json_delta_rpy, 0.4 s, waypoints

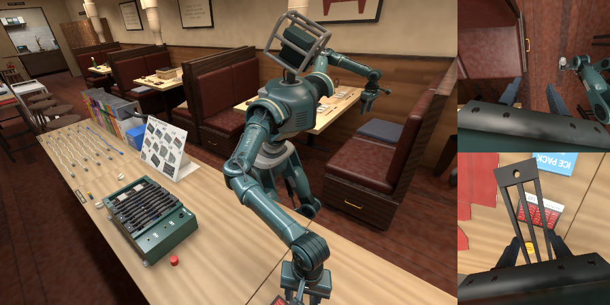R 458 -601 156, -1 0 -100, -88 -48 1, 58. L 225 536 222, -1 1 -100, -26 -97 0, 52. Base. Camera 570 -901 814, -63 56 -54, 71 70 -9

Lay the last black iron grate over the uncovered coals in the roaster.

{"right": {"position": {"x": -2.2, "y": 0.2, "z": 3.8}, "rotation": {"roll": 0.0, "pitch": -0.2, "yaw": 0.0}, "grip": 0.44}, "left": {"position": {"x": -2.3, "y": 0.7, "z": 0.5}, "rotation": {"roll": -0.6, "pitch": -0.7, "yaw": 0.3}}, "base": {"forward": -88.8, "left": 8.2, "turn_left": -4.4}}
